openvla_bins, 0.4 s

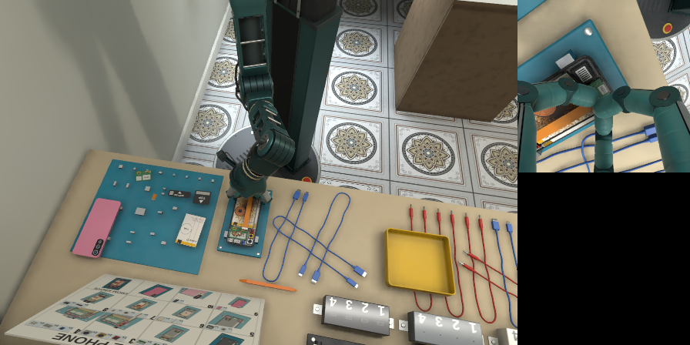R -18 52 908, 5 35 94, 94 -34 8, 5, tips 0 -15 136, -1 -1 130, -13 8 136. Base. Camera 860, -1 -48 -88

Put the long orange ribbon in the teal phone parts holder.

102 123 122 128 128 128 0 128 127 128 129 128 130 127 129 129 128 128 128
